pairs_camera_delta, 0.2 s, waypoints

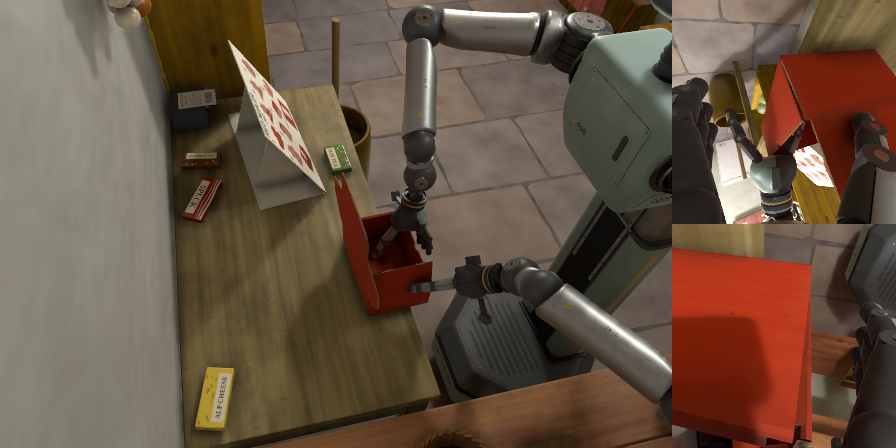R 170 68 1362, -11 78 61, 90 -18 39, 126, tips 0 -77 145, 23 74 146, 0 74 146, -23 74 147. L 242 140 1214, -52 15 84, -84 8 -54, 126, tips 0 76 144, 23 -74 147, 0 -74 147, -23 -74 147. Base. Camera 1961, 1 -61 -79

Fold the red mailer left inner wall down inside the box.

R: position x=+5 y=+6 z=+16 rotation rx=+2.4 ry=+3.4 rz=-3.2 grip=-8 thumb thumb_x=+0 thumb_y=+24 thumb_z=+7 index index_x=+0 index_y=+0 index_z=+1 middle middle_x=+0 middle_y=+0 middle_z=+0 ring ring_x=+0 ring_y=+0 ring_z=+0 | L: position x=-8 y=-4 z=-5 rotation rx=-7.0 ry=+7.1 rz=+0.2 thumb thumb_x=+0 thumb_y=+0 thumb_z=+0 index index_x=+0 index_y=+0 index_z=+0 middle middle_x=+0 middle_y=+0 middle_z=+0 ring ring_x=+0 ring_y=+0 ring_z=+0 | base forward=+0 left=+0 turn_left=+0.0
